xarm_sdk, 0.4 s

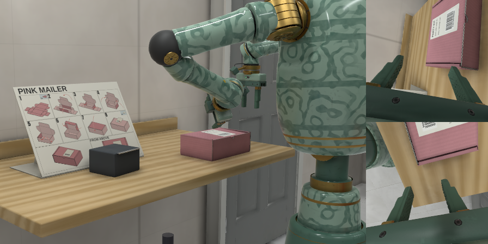R 425 -124 180, 0 0 -100, 100 5 0, 50. L 380 140 172, 78 -47 -42, -45 5 -89, 80. Base. Camera -714 1315 386, 72 -68 -15, -69 -73 1
right.set_servo_cartesian([425.1, -124.0, 179.9, -179.7, 0.0, 92.6])
right.set_gripper_position(384)
left.set_servo_cartesian([380.3, 139.9, 171.8, -115.3, -9.9, -116.5])
left.set_gripper_position(618)
base.move(0.0, 0.0, 0.0)

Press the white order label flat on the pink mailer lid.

right.set_servo_cartesian([425.4, -123.9, 179.7, -179.7, 0.1, 92.6])
left.set_servo_cartesian([378.6, 143.6, 175.5, -115.2, -10.0, -116.5])
base.move(-0.1, 0.0, 0.0)
